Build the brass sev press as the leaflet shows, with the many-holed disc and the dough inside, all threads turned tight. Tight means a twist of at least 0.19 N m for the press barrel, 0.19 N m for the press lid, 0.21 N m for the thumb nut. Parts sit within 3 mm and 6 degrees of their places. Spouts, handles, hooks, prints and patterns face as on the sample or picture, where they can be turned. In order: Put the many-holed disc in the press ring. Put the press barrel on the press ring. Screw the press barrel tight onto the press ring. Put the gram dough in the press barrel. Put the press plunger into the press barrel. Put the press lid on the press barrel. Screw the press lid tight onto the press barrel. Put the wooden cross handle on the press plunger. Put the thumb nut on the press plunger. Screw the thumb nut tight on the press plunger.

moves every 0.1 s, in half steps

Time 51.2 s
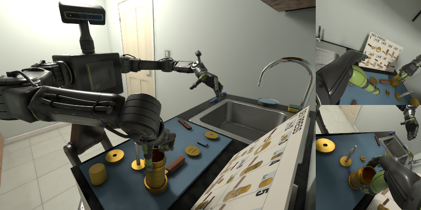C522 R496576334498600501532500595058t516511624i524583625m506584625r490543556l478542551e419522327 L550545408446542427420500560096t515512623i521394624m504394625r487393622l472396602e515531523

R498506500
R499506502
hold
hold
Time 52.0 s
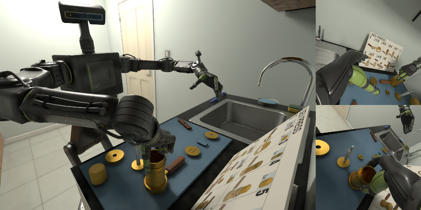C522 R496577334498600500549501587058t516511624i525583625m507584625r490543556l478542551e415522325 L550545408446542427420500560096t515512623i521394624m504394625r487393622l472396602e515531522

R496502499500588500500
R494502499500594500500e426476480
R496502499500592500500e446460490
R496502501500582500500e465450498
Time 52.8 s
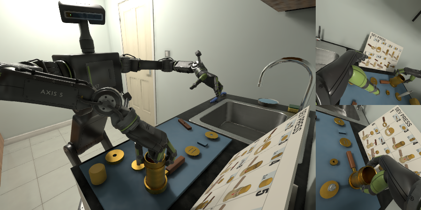C522 R495577335500600502600500491058t515511624i525583625m507584625r490543556l478542551e398508321 L550545408446542427420500560096t515512623i521394624m504394625r487393622l472396602e515531522

R494504501500566502500e510522498
R494502501499574502500e522530499
R494504501499586502500
R495504503499598502500t504532494i497483498
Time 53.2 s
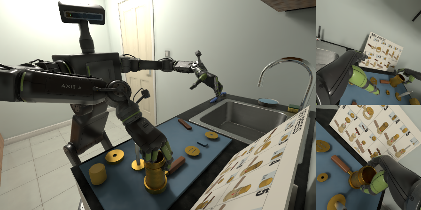C522 R495577335501600502578500438058t515511624i525583625m507584625r490543556l478542551e402511322 L550545408446542427420500560096t515512623i521394624m504394625r487393622l472396602e515531523

R495502503499604502500
R495502503500604502500e590496532
R495504505500602502500e592492540
R497502505499604502500
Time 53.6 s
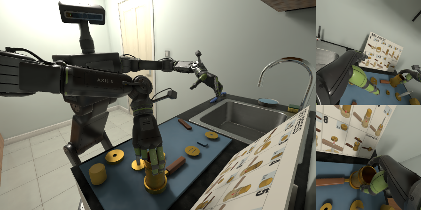C522 R495577335503600500514500401058t516511624i523583625m506584625r490543556l478542551e419510328 L550545408446542427420500560096t515512623i521394624m504394625r487393622l472396602e515531522

R497502505499602504500e588508549
R497502507501602504500
R497504507500604502500e574508554
R497502507500588502500e562492553
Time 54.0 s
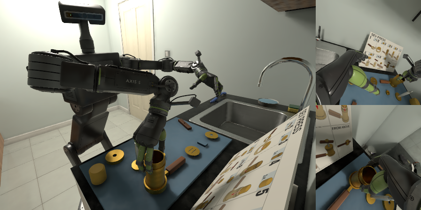C522 R495577334502600499450500413058t516511624i523584625m506584625r490543556l478542551e435512338 L550545408446542427420500560096t515512623i521394624m504394625r487393622l472396602e515531523

R497502507502548501500
hold
R497502507502502501500t501532494
hold
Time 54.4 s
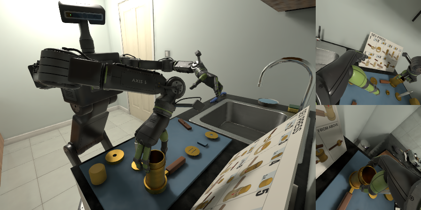C522 R496577335502600498433500426058t517511624i523584625m506584625r490543556l478542551e439510341 L550545408446542427420500560096t515512623i521394624m504394625r487393622l472396602e515531523

hold
R499500504t500520497i499489499m500489498
R499498502t500503500i500498500m500498500
Rt500498500i500502500m500502500
R499498502500496500500t500496500i500504500m500503500
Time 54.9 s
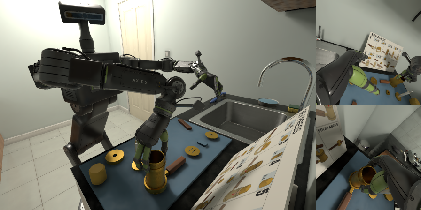C522 R496577335501600499433500426061t516509624i524585625m506586625r490543556l478542551e439510341 L550545408446542427420500560096t515512623i521394624m504394625r487393622l472396602e515531523

R499498502500482500500t500490500i500507500m500507500r500499501l500499501
R496498501502462500500t499489500i500511500m500511500r500500503l500498504e485484489
R496498499502434500500t499493500i500508500m500511500r500499504l500499503
R495496497500412500500i500502500m500502500r500497504l501498504
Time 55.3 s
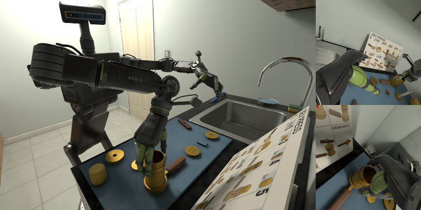C522 R496577335502600499456500410082t516499624i524596625m506596625r490542559l478540554e435507338 L550545408446542427420500560096t515512623i521394624m504394625r487393622l472396602e515531523

R494496499500400500500i500497500m500497500r500498506l501499504e439480461
R496496499500398500500t500501500l501499504
R498496499500398500500r500500504e425490460
R498498499500400500500t500501500l500500502
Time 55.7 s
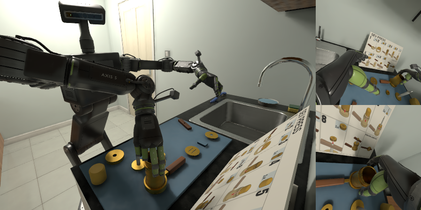C522 R496577335501600500529500404079t515500624i524593625m506594625r490540564l479539558e420504329 L550545408446542427420500560096t515512623i521394624m504394625r487393622l472396602e515531523

R498496500502400500500r500500502e418502466
R498496500502400500500r500500501
R498496499500406498500
R498498499500414498500e452504487
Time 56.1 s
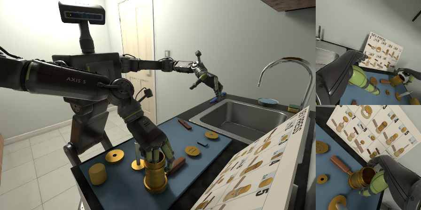C522 R496576335500600500586500449078t515500624i524593625m506594625r490540566l478539560e403505323 L550545408446542427420500560096t515512623i521394624m504394625r487393622l472396602e515531523

R498498500502424500500
R500494500502430500500
R500496500500434498500
R500496498500434498500e491550490
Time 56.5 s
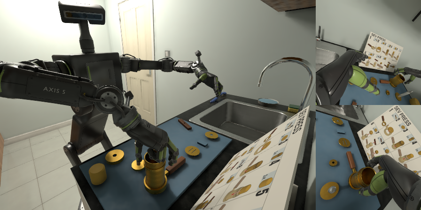C522 R496576335500600501600500499078t515500624i524593625m506594625r490540566l478539560e398507322 L550545408446542427420500560096t515512623i521394624m504394625r487393622l472396602e515531522

R498498499500432500500e500572490
R496498499500430500500e515578494
R496498499498424499500e531568501
R496498501498410499500
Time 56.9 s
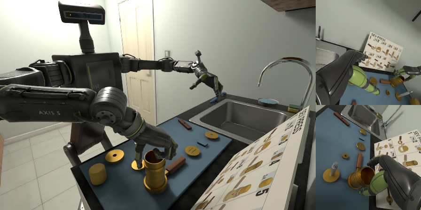C522 R496576334499600500591501542078t515500624i524593625m506594625r490540566l478539560e400522320 L550545408446542427420500560096t515512623i521394624m504394625r487393622l472396602e515531523

R497496503500400500500
R499494504500396500500
R499498504500416498500
R499498502500456498500
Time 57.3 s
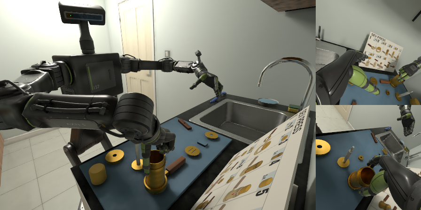C522 R496576335500600500536500593078t515500624i524593625m506593625r490540566l478539560e417527326 L550545408446542427420500560096t515512623i521394624m504394625r487393622l472396602e515531523

hold
hold
hold
R498498500
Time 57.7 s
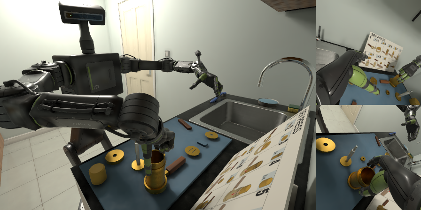C522 R495576335500600500530500595078t515500624i524593625m506593625r490540566l478539560e418527326 L550545408446542427420500560096t515512623i521394624m504394625r487393622l472396602e515531523

hold
R500498500
hold
R498498500
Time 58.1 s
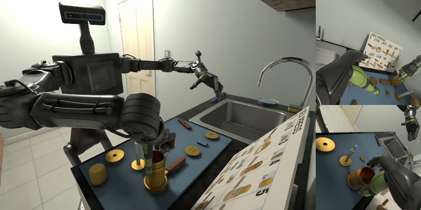C522 R496576335500600500530500595078t515500624i524593625m506593625r490540566l478539560e418527326 L550545408446542427420500560096t515512623i521394624m504394625r487393622l472396602e515531523

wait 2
R496500501t500511500i500490500m500489500
R495500503t500512500i500488500m500488500
Rt500512500i500489500m500488500
Rt500501500i500501500m501500500
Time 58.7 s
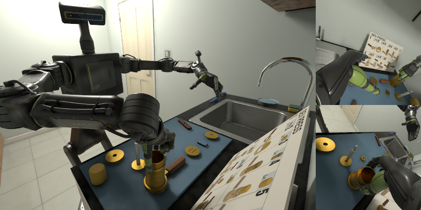C522 R496576335500600500530500595061t515508624i524584625m506584625r490540566l478539560e418527326 L550545408446542427420500560096t515512623i521394624m504394625r487393622l472396602e515531523

Rt501513499i500497500m500497499r500500498l500500498
Rt501525497i499491499m500491498r500500497l501500497
Rt502532495i499486499m499487497
Rt502529496r500500497l501501497
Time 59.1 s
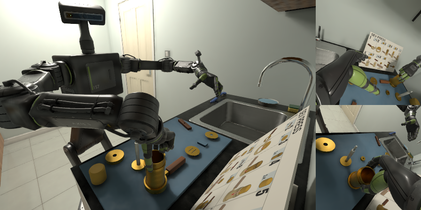C522 R495575335500600500531500595053t515513624i524581625m506581624r490540563l479539557e418527326 L550545408446542427420500560096t515512623i521394624m504394625r487393622l472396602e515531523

R497506503t502526496i499485499m500486498r500500497
R499510502500502502500t502527495i499485498m500486498l500500498
R499510502500518502500t502529494i499485498m500485498r500500497l500500498
R497510503500538500500t502531493i499485498m500485497l500501498e463498484
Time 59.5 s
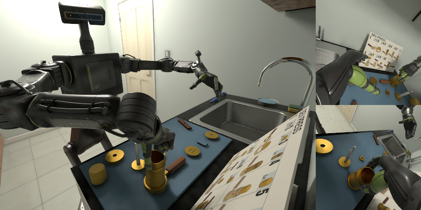C522 R496575335500600500535500594053t515512625i524579625m506580625r490540560l479539555e417527326 L550545408446542427420500560096t515512623i521394624m504394625r487393622l472396602e515531522

R496510501498566500500
R498512500499588502500t503534493i498485498m500485497r500501498l500501498
R496512501500592502500
R496512501500588502500t503532493i498486498r500501498l500501498e446468488
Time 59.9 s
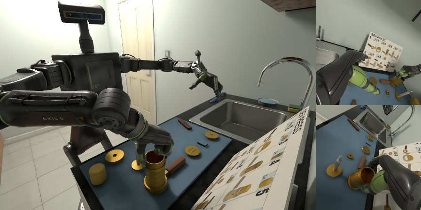C522 R496575335501600500584499554052t514512625i524579625m506580625r490541558l478541552e402525321 L550545408446542427420500560096t515512623i521394624m504394625r487393622l472396602e515531522

R498512500499582502500t503529494i499488498m500487497
R498512500499578502500t504527495i499489498m500488498r499501499
R496512501500574502500t503525496i499490499m500489498
R496512501500574502500r499501499e505474503
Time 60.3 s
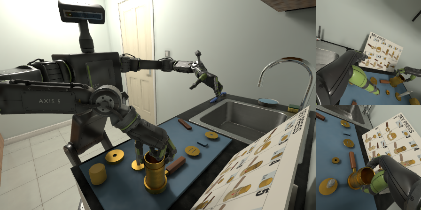C522 R496575335501600500600499500053t514512624i524579625m506580625r490542556l478542551e396518320 L550545408446542427420500560096t515512623i521394624m504394625r487393622l472396602e515530522

R497512503500572502500t504525496r500502499e520476506
R497512503500572502500e526484506
R497512503501582504500t504526495
R497512503501594504500t505528495i498488498m500488498
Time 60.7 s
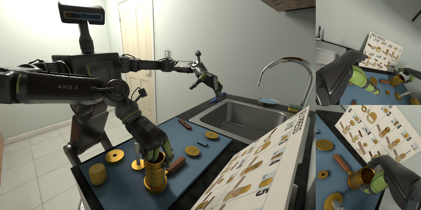C522 R496575335501600499584499446053t515512624i524580626m506580625r490543556l478542551e401513321 L550545408446542427420500560096t515512623i521394624m504394625r487393622l472396602e515531522

R497512503501602504500t504529495m500487498
R497512503502604501500t505530494i498487498e587494529
R497512503502604501500
R497512503503602503500
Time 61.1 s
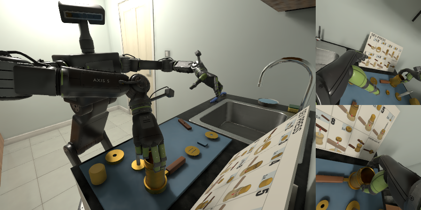C522 R495575334501600499524499403053t515512624i524579625m506580625r490543556l478542551e417512326 L550545408446542427420500560096t515512623i521394624m504394625r487393622l472396602e515531522

R497512505503604503500
R497512505502604501500e581510549
R497514505502602501500t504528494e577490556
R499512504502600501500e569482560
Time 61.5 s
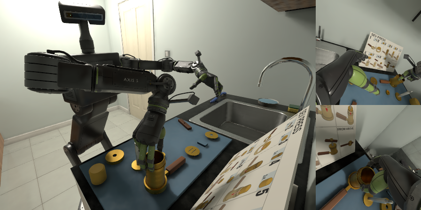C522 R495575335500600498450498413053t516513624i524580625m506581625r490543556l478542551e434512336 L550545408446542427420500560096t515512623i521394624m504394625r487393622l472396602e515531522

R499512504504570499500e546494540
R499510502504528499500t502526495e518502516
hold
hold
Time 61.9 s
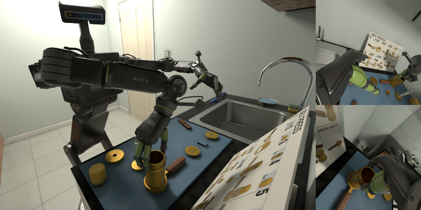C522 R495575335499600499433498426052t516513624i524581625m506581625r490543556l478542551e439510342 L550545408446542427420500560096t515512623i521394624m504394625r487393622l472396602e515531522

R499504502t501521497i499488499m500489499
R498500500t500509500i500495500m500495500e501490504
R498498500t500499500i500501500m500501500e500494502
R499498502501498498500t500497500i500503500m500503500e500496502
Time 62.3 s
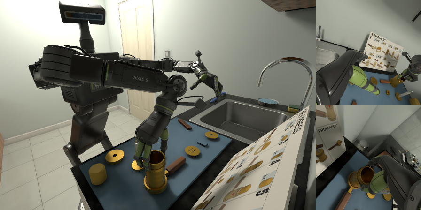C522 R496575335499600500433499426055t516512625i524583626m506582625r490543556l478542551e439509342 L550545408446542427420500560096t515512623i521394624m504394625r487393622l472396602e515531523

R498500500501484498500t500495500i500504500m500505500e496486499
R498500500501462498500t500485499i500513500m500514500r500498504l500499503
R498498499501434498500t499488500i499514500m500515500r500499503
R496500499500410498500t499493500i499510499m500509500r500498507l501498506
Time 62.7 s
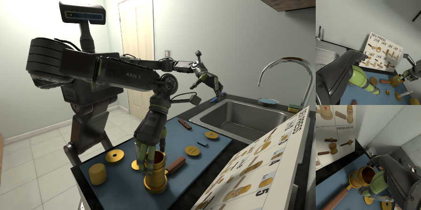C522 R496576335500600500456500410078t516501624i524594626m506594625r490542558l478541553e435505339 L550545408446542427420500560096t515512623i521394624m504394625r487393622l472396602e515531523

R496498499500400498500i500500499m500499500r500500504
R496498499500398500500i500496500r500500504l500500503
R498498499500400500500r500500502l500500502
R498500500502400500500r500500502l500500502e421500461
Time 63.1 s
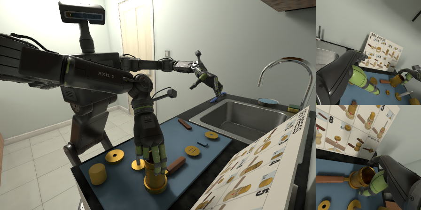C522 R496576335499600500538500407079t515500625i523594625m506593625r490542564l478540558e420503330 L550545408446542427420500560096t515512623i521394624m504394625r487393622l472396602e515531523

R498498499501400498500l501499502
R496498499500400498500r500499501e421510469
R496498499500406498500r500499501
R498498499502412500500
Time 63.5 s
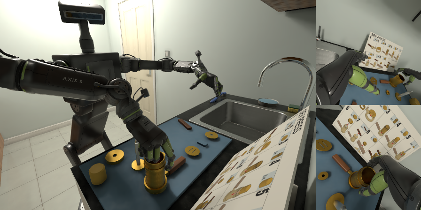C522 R495576335500600499590500456078t515500625i523593626m506593625r490541565l479539559e403504323 L550545408446542427420500560096t515512623i521394624m504394625r487393622l472396602e515531523

R500500498502422500500r500499501
R500498498501430498500e482512494
R500498500500434498500
R498498500500434498500e498542492
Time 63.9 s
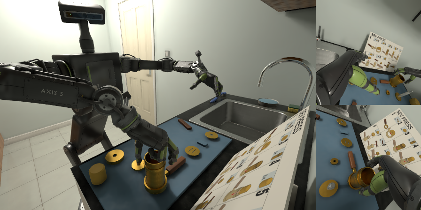C522 R496576335500600500600500507078t515500625i523593626m506593625r490540566l479539559e398507321 L550545408446542427420500560096t515512623i521394624m504394625r487393622l472396602e515531522

R498500500500432500500e504568491
R496500499500430500500e515578494
R496498499500422500500e531578503 Le501504496
R496498499500410500500
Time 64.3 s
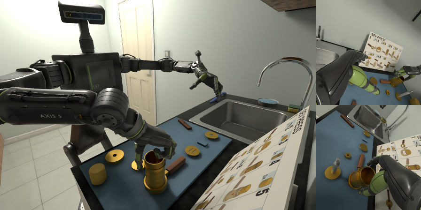C522 R495576334499600500582501558078t515500625i523593626m506593625r490540566l479539559e400523320 L550545408446542427420500560096t515512623i521394624m504394625r487393622l472396602e515531523

R498498500500400498500
R501498504500398498500
R499498504500418498500
R499496502500460500500
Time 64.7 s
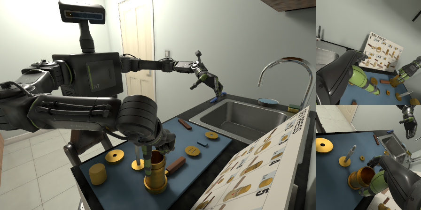C522 R496576335500600501535499594078t515500625i523593626m506593625r490540566l479539559e417528326 L550545408446542427420500560096t515512623i521394624m504394625r487393622l472396602e515531523

R496496501
hold
hold
hold
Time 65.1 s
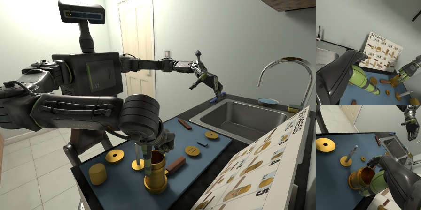C522 R495576335500600500531500595078t515500625i523593626m506593625r490540566l479539559e418527326 L550545408446542427420500560096t515512623i521394624m504394625r487393622l472396602e515531523

R498500500t500505500i500495500m500494500
R497500503498500499500t500511500i500489500m500488500
R495500503t500511500i500489500m500488500
Rt500511500i500489500m500489500
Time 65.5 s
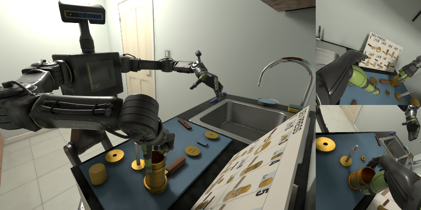C522 R495576335500600499531500595061t515507625i523584626m506583626r490540566l479539559e418528326 L550545408446542427420500560096t515512623i521394624m504394625r487393622l472396602e515531523

Rt500498500i500496500m501500500
Rt501510500i500496500m500495499r500500499l500500499
Rt501523498i499491499m500489497r500500497l500500498
R496500499t502534494i499486498m499484496l501500497
R496502499i499486498r500500497
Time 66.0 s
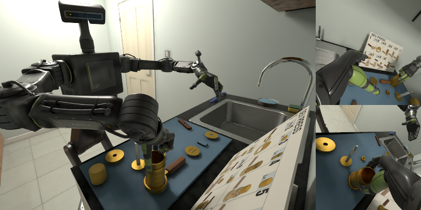C522 R495576335500600499531500595054t515511624i523581625m506580625r490540563l479539557e418527326 L550545408446542427420500560096t515512623i521394624m504394625r487393622l472396602e515531523

R498506500500502500500t502530495i499485498m500484497r500500497l501501497
R498510500500516502500i499485498m500484497r500500497
R498510500500538502500t502529494r500500497l500500498
R498512499498566500500t502531493i499484497m500482496r500500497l500500498e441500477
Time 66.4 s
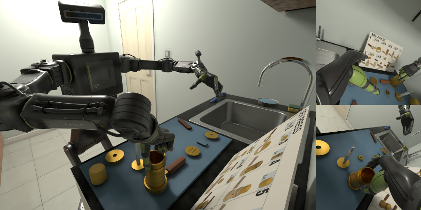C522 R495576335500600500543500590053t515512624i524579625m506580625r490540560l479540555e414528325 L550545408446542427420500560096t515512623i521394624m504394625r487393622l472396602e515531522

R496512499498588500500t502533493l500500498e422490475
R496512499500592500500e429484480
R496512499500586502500t502531494i498486498m500483497r500501498l500501498e447474486
R496512499500582502500t503529494i498487498m499485497e461470493
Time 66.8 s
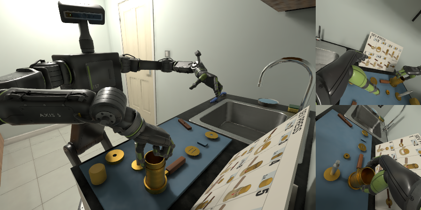C522 R496576335501600499591500541052t514512624i524578625m507580625r491540558l479540552e399523320 L550545408446542427420500560096t515512623i521394624m504394625r487393622l472396602e515532522

R496512499500576502500t503527495i498488498e479472497
R496512499500572502500t503525496i498489499m499486498r499501499l500501499e492472500
R496512499500574502500t503524496m500487498e500470502
R494512499500576502500r499502499
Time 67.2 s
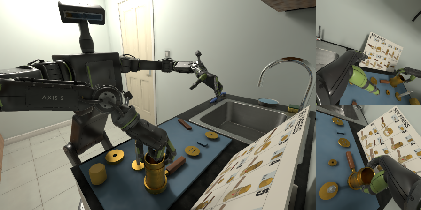C522 R496576335501600499600499494053t515511624i524579625m506579625r490541556l478541551e396517320 L550545408446542427420500560096t515512623i521394624m504394625r487393622l472396602e515532522

R494512499501578504500t502523497i499489499
R494512501501586504500t502524496
R494514501501596504500
R494514501500602502500t502526496i498488498m500486497r500501500e581498522
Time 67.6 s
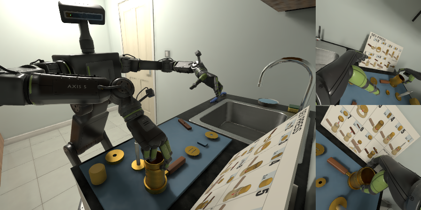C522 R496576335501600499571499430053t515511624i524579626m506580625r490542556l478541551e404515322 L550545408446542427420500560096t515512623i521394624m504394625r487393622l472396602e515531522

R494512501503604503500e587494529
R495512503503604503500
R495512503503604503500t503527495i499487498m500485497
R495512503502602501500t503528495
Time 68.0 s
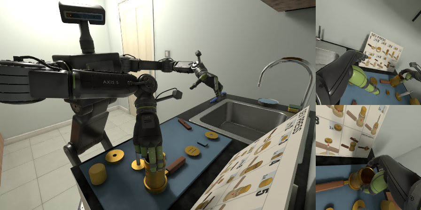C522 R496576334501600499503499400053t515511624i524579625m506580625r490543556l478541551e422515328 L550545408446542427420500560096t515512623i521394624m504394625r487393622l472396602e515532522

R493514506503602503500e579502549
R495514505503604503500i498487498e578474560
R496512507502598501500e572466563
R497512507502566500500e545484543
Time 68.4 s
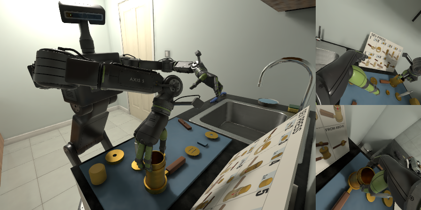C522 R495576334500600498437498423053t516512624i524579625m507580625r490543556l478541551e437510340 L550545408446542427420500560096t515512623i521394624m504394625r487393622l472396602e515531522

Re519498518
Rt502526495
R497512505504500499500
hold
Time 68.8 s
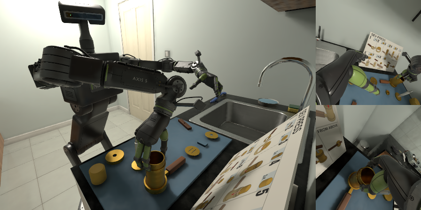C522 R495576334500600498433499426053t517512624i524579625m507580625r490543556l478541551e439509342 L550545408446542427420500560096t515512623i521394624m504394625r487393622l472396602e515531522

Rt500521497i498489499m500488498
R499506502t500508500i499496500m500495500
R498500500t500499500i500501500m500501500
R498500500t500497500i500503500m500503500
R498500500501498498500t500495500i500504500m500505500
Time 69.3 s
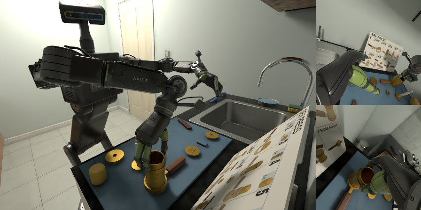C522 R495576334499600499433499426056t517510624i524582626m506581625r490543556l478541551e439509342 L550545408446542427420500560096t515512623i521394624m504394625r487393622l472396602e515531522

R498500500501484498500t499487500i500513500m500514500r500500503l501498502
R496500499501464498500t499489500i500514500m500515500r500500504l501498505
R496498499500438500500t499494499i500511499m500510499r500499504l500499504
R496498499500414500500t499499500i500502500m500501500r500498506l500499503
